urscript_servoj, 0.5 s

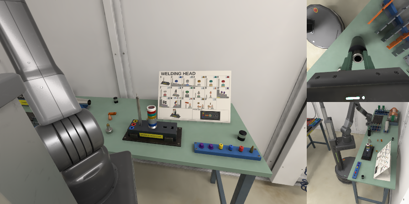R joints -33 36 101 0 43 -83, 450 173 135, 0 0 -100, 90 44 0, 27. Torso joints 495. Base. Camera -247 -154 504, 87 -16 -46, -22 -97 -6
servoj([-0.5737, 0.6196, 1.7636, -0.0070, 0.7583, -1.4487])
rq_move(191)
set_torso([0.495])
set_base([0.000, 0.000, 0.0000])

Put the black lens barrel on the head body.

servoj([-0.5407, 0.5313, 1.7950, -0.0066, 0.8151, -1.4822])
rq_move(218)
set_base([0.000, 0.000, 0.0001])
